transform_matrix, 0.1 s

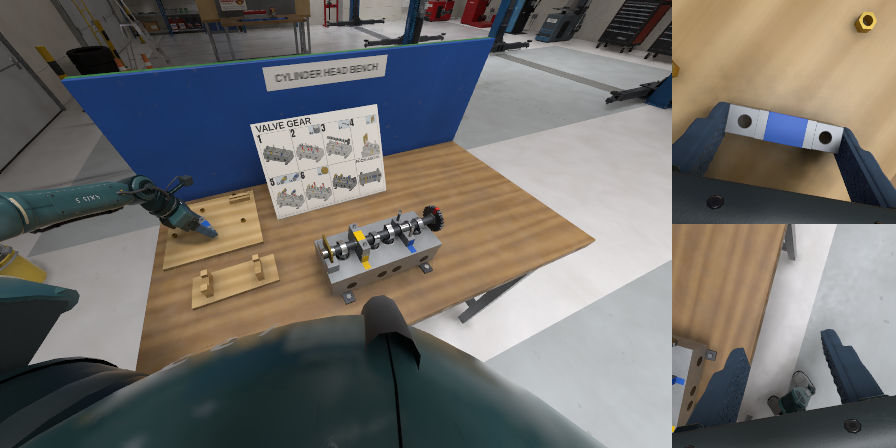R 376 -418 389, 28 -15 -95, -51 -86 -1, 58. L 487 499 34, 31 -21 -93, -55 -84 0, 82. Base. Head 10 49. Camera 106 14 566, 65 12 -75, 18 -98 0
right matrix: 0.815 -0.508 0.279 0.376 -0.485 -0.861 -0.151 -0.418 0.317 -0.012 -0.948 0.389; gripper: 0.058
left matrix: 0.776 -0.547 0.315 0.487 -0.506 -0.837 -0.208 0.499 0.377 0.002 -0.926 0.034; gripper: 0.082
base: 0.000 0.000 0.000
head: 0.177 0.849

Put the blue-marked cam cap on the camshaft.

left matrix: 0.775 -0.547 0.315 0.487 -0.507 -0.837 -0.207 0.498 0.377 0.000 -0.926 0.041; gripper: 0.072
